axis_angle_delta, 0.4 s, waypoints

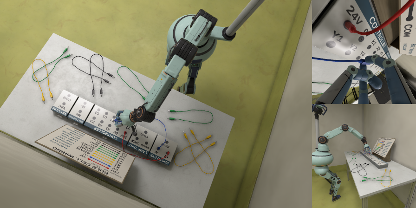R 539 -410 105, -1 -56 -83, 0 -83 56, 18, tips 0 28 100, 13 4 144, -10 3 143. Base. Camera 881 -324 1531, -31 8 -95, -9 99 11

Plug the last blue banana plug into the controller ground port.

position: 0.0 0.0 1.3; rotation: 0.27 0.81 -0.52 0.1; gripper: 0.4; thumb: 0.0 0.0 0.0; index: -0.9 -0.1 -0.4; middle: 1.1 -0.2 -0.6
base: 0.0 0.0 0.0
